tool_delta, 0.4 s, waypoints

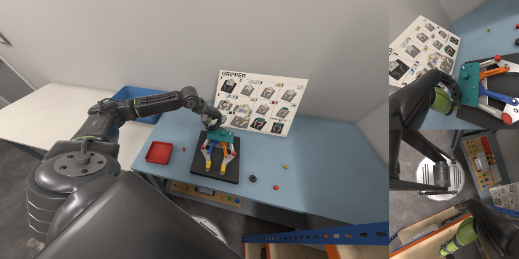R 201 669 -231, 18 76 -63, -23 65 72, 96, tips 15 -12 123, 21 106 124, 4 106 125, -13 107 122, -28 104 102. L 87 483 432, 1 100 0, -93 1 -36, 22, tips 15 -27 124, 24 -64 125, 6 -65 125, -10 -40 65, -21 -39 58. Base. Head 33 49. Camera 1425, 0 76 65, 100 0 0

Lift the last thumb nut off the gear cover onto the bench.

R500500500 L500500500500500474485t501488497i499506498m500506498r500500496l501500497 B500500500 E500500
